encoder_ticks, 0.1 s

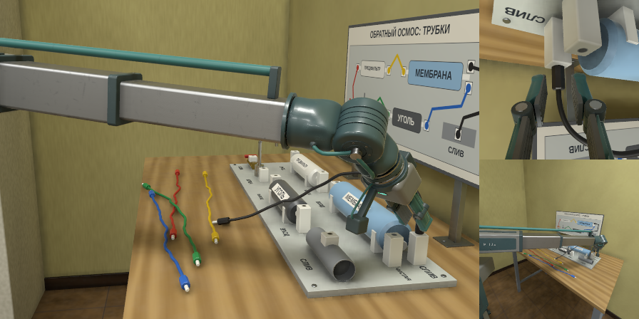R joints 74 85 206 245 41 -64 -68, 445 -923 939, 67 -21 -72, 31 95 0, 25. Torso joints 688. Base. Camera -339 -1092 1209, 81 54 -22, 55 -83 1
2895,3018,206,245,2510,1322,1275,25,688,0,0,2048

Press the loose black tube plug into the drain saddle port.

2893,3048,185,223,2429,1302,1361,27,688,0,0,2048
